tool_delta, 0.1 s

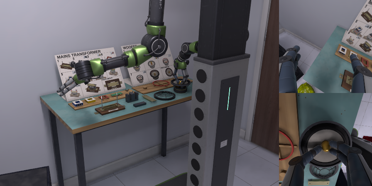R 264 589 1786, 5 100 -5, 72 -7 -69, 19, tips 0 -19 145, 12 18 146, -12 17 147. L -348 468 1353, -63 61 47, 53 -10 84, 126, tips 0 75 145, 12 -74 147, -12 -74 147. Base. Camera 659, 0 35 94, 100 1 0

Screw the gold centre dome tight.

R500500499500502472505t500498500i500501500m500502500 L500500500500500500500 B500500500
